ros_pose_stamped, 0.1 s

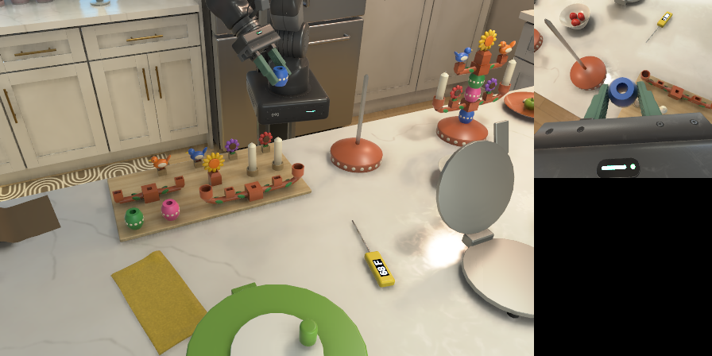R 561 -142 1160, 54 48 -69, 67 -74 0, 40. Base. Camera 1571 -359 1613, -79 15 -59, 18 98 0
pose: {position: {x: 0.5605, y: -0.1418, z: 1.1601}, orientation: {x: -0.858, y: -0.331, z: -0.366, w: 0.141}}
gripper: {position: 0.0400}
base: {forward: 0.0000, left: 0.0000, turn_left: 0.000}

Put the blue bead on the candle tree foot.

pose: {position: {x: 0.5572, y: -0.0902, z: 1.1784}, orientation: {x: -0.858, y: -0.331, z: -0.367, w: 0.142}}
gripper: {position: 0.0002}
base: {forward: 0.0000, left: -0.0001, turn_left: 0.000}
